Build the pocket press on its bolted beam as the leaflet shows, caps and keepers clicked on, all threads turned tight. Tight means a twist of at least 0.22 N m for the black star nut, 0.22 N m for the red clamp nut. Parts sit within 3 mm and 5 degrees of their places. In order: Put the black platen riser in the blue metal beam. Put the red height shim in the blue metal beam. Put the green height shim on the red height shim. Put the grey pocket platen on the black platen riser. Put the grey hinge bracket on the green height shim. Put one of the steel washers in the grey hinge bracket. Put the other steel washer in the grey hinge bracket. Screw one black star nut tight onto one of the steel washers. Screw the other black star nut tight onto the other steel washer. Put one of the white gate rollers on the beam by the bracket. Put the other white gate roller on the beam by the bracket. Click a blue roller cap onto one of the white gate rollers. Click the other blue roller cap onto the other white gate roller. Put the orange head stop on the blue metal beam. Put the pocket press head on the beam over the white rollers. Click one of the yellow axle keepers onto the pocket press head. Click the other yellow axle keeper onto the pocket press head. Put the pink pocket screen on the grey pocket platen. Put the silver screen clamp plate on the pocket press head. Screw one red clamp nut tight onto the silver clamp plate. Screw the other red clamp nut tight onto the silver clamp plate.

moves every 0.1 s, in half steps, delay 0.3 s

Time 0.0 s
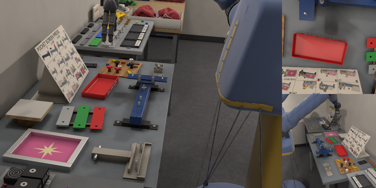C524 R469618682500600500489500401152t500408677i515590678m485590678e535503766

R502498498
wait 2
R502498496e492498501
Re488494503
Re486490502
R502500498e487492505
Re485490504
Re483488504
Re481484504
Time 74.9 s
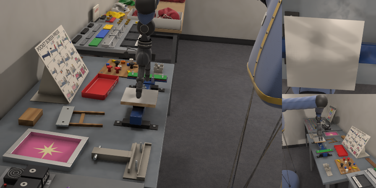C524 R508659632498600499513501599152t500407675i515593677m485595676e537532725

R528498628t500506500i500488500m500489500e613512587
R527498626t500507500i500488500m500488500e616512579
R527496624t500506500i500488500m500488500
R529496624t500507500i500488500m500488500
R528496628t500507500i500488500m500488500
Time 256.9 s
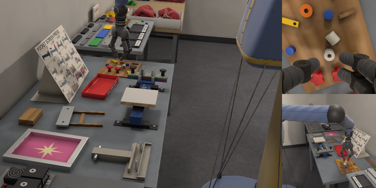C524 R477675759501600500581499441029t500473676i515525678m485525678e551541823

R502496498
hold
hold
hold
R500496498500498500500
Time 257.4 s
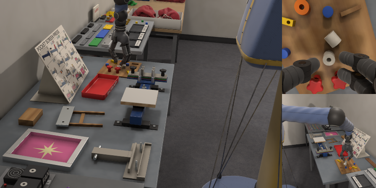C524 R477680759500600500581500441029t500473676i515525678m485525678e550544822

hold
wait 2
R500506498
R498518500500502500500e493510493
R498526500
R500528498
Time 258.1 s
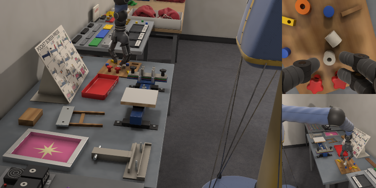C524 R477680759500600500581500442029t500473676i515525678m485525678e550544822

R502524498
R502516498
R502506498
hold
hold
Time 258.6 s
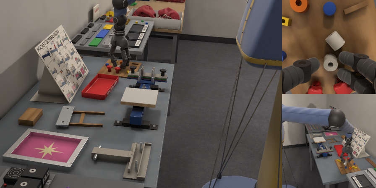C524 R476687759501600500581499441029t500473676i515525678m485525678e548547820

Rt500504500i500497500m500497500
Rt500505500i500496500m500496500
Ri500496500m500496500
Rt500505500i500496500m500496500
Rt500505500i500496500m500496500
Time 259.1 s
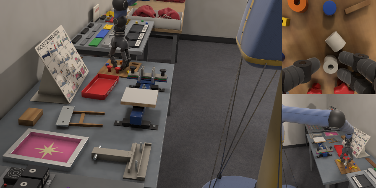C524 R476688759500600500581499441027t500475676i515524678m485524678e548548820

Ri500496500m500496500
Rt500505500i500496500m500496500
Rt500499500i500501500m500496500
Rt500499500i500501500m500495500
Rt500503499i500498499m500499499
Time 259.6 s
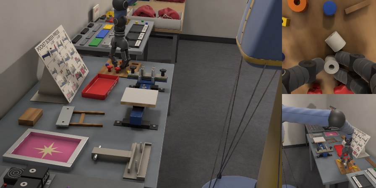C524 R476688759500600500581499441015t500482677i515519678m485518678e548548820

Rt500508498i500495499m500498499
Rt500506498i500497499m500500499
Ri500497499m500498499
Ri500496499m500497499
Rt500505499i500495499m500496499
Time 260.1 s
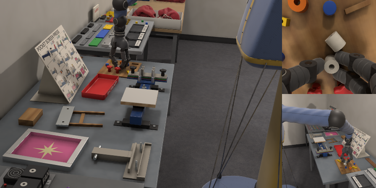C524 R476688759500600500581499441012t500483677i515518678m485517678e548548820

hold
Rt500505498
R502496498
R502484498
R502468496
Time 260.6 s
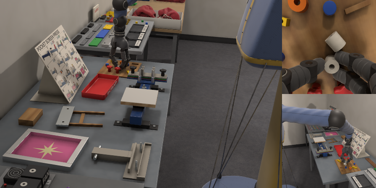C524 R476688759500600500581499441012t500483677i515518678m485517678e548548820

R503446492
R508430483
R516418460e500458498
R525418432t500505498i500494498e490456485
R536434409t500506498m500495499
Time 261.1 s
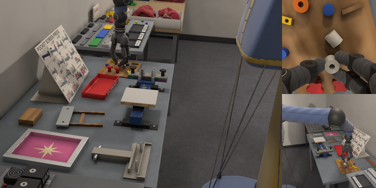C524 R477680758500600500581500441012t500483676i515518678m485517678e549545822

R543454396t500507497i500493497m500495498
R544466390500502498500
R544470390i500493498m500495498e461492452
R546470390e461486450
R546468388500502500500e461488448
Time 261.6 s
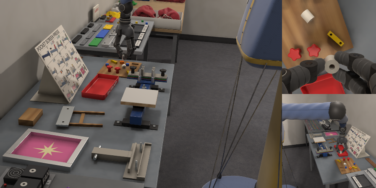C524 R485664738500600500581500441011t500484676i515518678m485516678e547536818

R546470388e458492439
R546470388e457470429
R544470392e458450419
R541472400e464462426
R535476415
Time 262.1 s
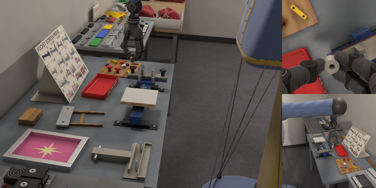C524 R496657710499600500580501439011t500484676i515518678m485516678e536532804

R529484437498502498500
R518500460
R510512479
R503512492500500500500
hold
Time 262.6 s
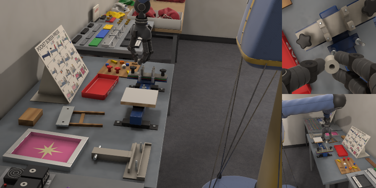C524 R505651688500600500579500439011t500484676i515518678m485516678e527524786

hold
hold
R502508500498500496500
R500518502499500492500
R500522502499500492500
R500518498
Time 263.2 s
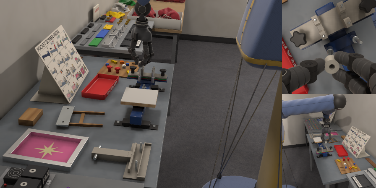C524 R505654687500600500579500439011t500484676i515518678m485516678e526526784

R502516496
R502516496
R502520498e498510500
R502524498e496516496
R500524498e496520496
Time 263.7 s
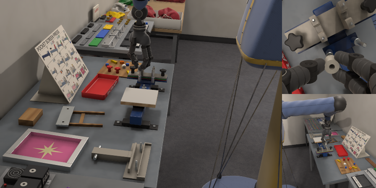C524 R505659687505600499579495439011t500484676i515518678m485516678e525531784

R502522498
R502512498
hold
hold
hold
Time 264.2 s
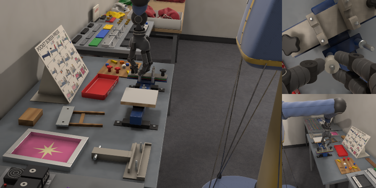C524 R505666687505600499579495439011t500484676i515518678m485516678e524534783

Rt500503499i500496499m500498499
Rt500499500i500499500m500499500
Rt500499500i500502500m500502500
Rt500498500i500503500m500503500
Rt500497500i500504500m500504500
Rt500493500i500506500m500507500
Ri500504500
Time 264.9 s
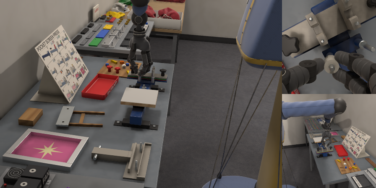C524 R505666687505600499579495439013t500482676i515518678m485517678e524535783

Rm500504500
Rt500498500
hold
hold
hold
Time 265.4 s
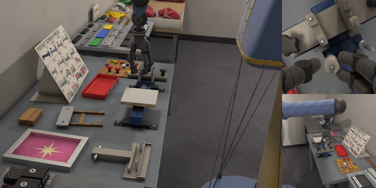C524 R505666687505600499579495439027t500475676i515524678m485525678e524535783

R502484498t500496500i500504500m500504500
R500468500
R497446510m500503500
R495436524500506500500
R492442541500528500500e528470543
R488460555502550498500e530484554
R482480571502562498500e535504564
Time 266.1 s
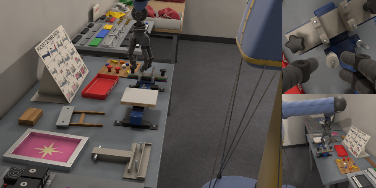C524 R504658689505600499579496439035t500471676i515528678m485528678e525531784

R480492578502564498500e539512569
R479496584502566500500e543510569
R479498584502566500500
R479498586502564500500e544494559
R479498586504564500500e541478549
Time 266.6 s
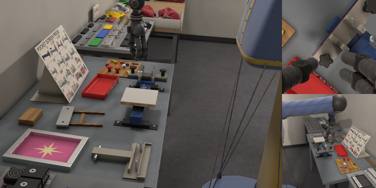C524 R500652706505600498542496409035t500470676i515528678m485528678e534528799

R477494584504564500500e541486549
R479498584504564500500e541506551
R479498586504564500500e543516553
R479498586504564500500e541518549
R479500582502564500500e538518542
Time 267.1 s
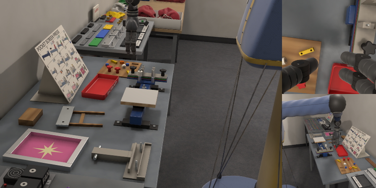C524 R494651729503600497483498401035t500470676i515528678m485528678e545526814

R482504576504564502500e534512536
R485512569504564502500
R485522561504562502500
R488534551504546500500
R490544539502526500500
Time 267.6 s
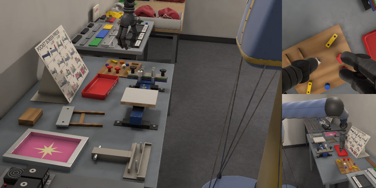C524 R488653751501600498431499427035t500470676i515528678m485528678e556529826

R493552527502512502500
R498560518e498530502
R499562508
R500560502e494548499
R500550500e496550500
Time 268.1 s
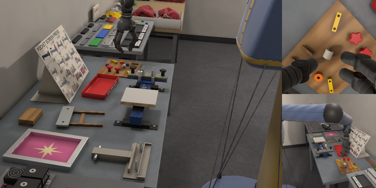C524 R485664763500600500413500451035t500470676i515528678m485528678e559537830

R502536498
R502518498
R502502498
hold
hold
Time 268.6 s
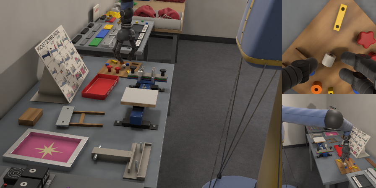C524 R485678764500600500413500451035t500470676i515528678m485528678e558546829

hold
R500508500
R500520502500502500500
R500526500
R500524498
R502524496
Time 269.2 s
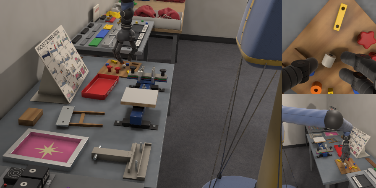C524 R485679764500600500413500451035t500470676i515528678m485528678e558546830

R502524498
R502522498
R502518498500500500500
R502512498e494508495
Re494500495
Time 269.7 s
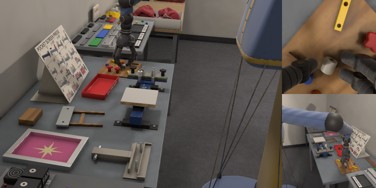C524 R485686764500600500413500451035t500470676i515528678m485528678e557551829

hold
Rt500504500i500495500m500495500
hold
Rt500505500
Rt500505500i500494500m500495500
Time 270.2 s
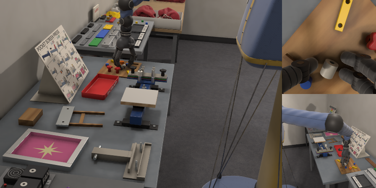C524 R485689764500600500413500451035t500470676i515528678m485528678e556552828

Rt500505500m500495500
Rt500505500i500493499
Rt500505500i500493499m500495500
Rt500506500i500493499m500495500
Rt500505500i500495500
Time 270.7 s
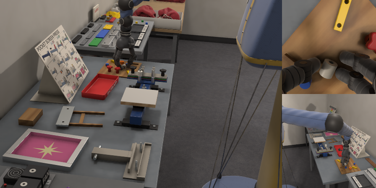C524 R485689764500600500413500452026t500475677i515526679m485521678e556552828

Rt500500499i500495500m500501500
Rt500500499i500495500
Ri500495500
Ri500495500m500501500
Rt500500501i500495500
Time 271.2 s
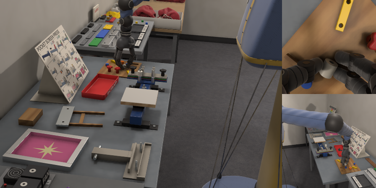C524 R485689764501600500413501451017t500479677i515518678m485518679e556552828

Ri500494500
Ri500494500
Rt500500499i500493499
Rt500504499i500497499m500498500
Rt500507498i500496498m500495499
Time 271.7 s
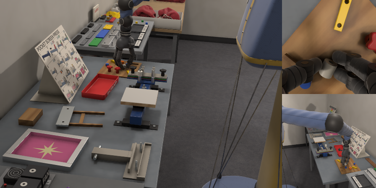C524 R485689764500600500413500451016t500477677i515513679m485519678e556552828

Ri500496498
hold
hold
R502490498
R502478498
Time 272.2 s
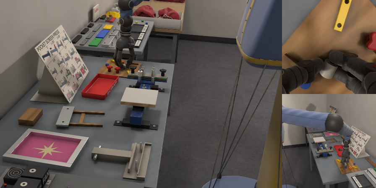C524 R485689764500600500413500451011t500480676i515508677m485519678e556552828

R502456498m500494498
R504442496498502500500
R513446493492512501500
R521462488482522500500
R530480485474532501500
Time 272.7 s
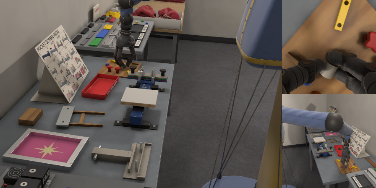C524 R485685764500600500413500451010t500481676i515507677m485519678e557550829

R536494482468538501500e572528556
R538502480466542502500e588536560
R539502478465542508500e602540563
R543502478465542510500e610540562
R543502478464542512500e616540559
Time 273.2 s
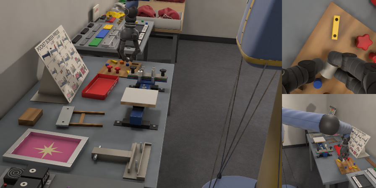C524 R490677761497599483404493472010t500481676i515507677m485519678e570551839

R543502478466544514500e619540553
R543502478468544517500e620536547
R543502476470542521500e615534538
R543504474471542525500e609532532
R543504474473542527500
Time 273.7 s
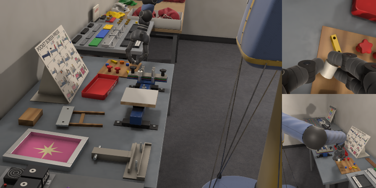C524 R500678755478589460403482514010t500481676i515507677m485519678e596560854

R545504475473542527500
R543504474477542528500
R541504476479540528500
R537504476483538528500
R534504480487534527500
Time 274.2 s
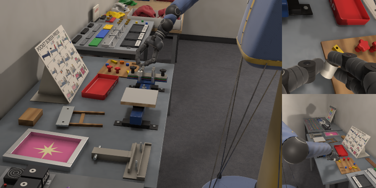C524 R509678749445571455420472553010t500481676i515507677m485519678e621568861

R532506479489532527500
R530508481491532527500e481594472
R528512483491534525500e470610461
R524522486494526519500e474598461
R517538490
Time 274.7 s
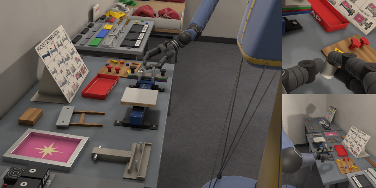C524 R517679743419550469448466579010t500481676i515507677m485519678e626582859

R509538495
R504532496
R502524496500502502500
R502518496
R502510498
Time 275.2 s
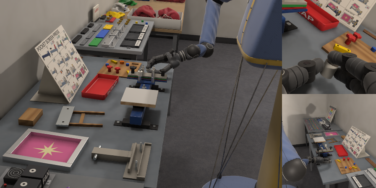C524 R522685742410538481467464587010t500481676i515507677m485519678e622601852

Rt500503499m500494498
Rt500501500m500497499
Rt500499500m500501500
Rt500498500i500502500m500502500
Rt500497500i500504500m500503500
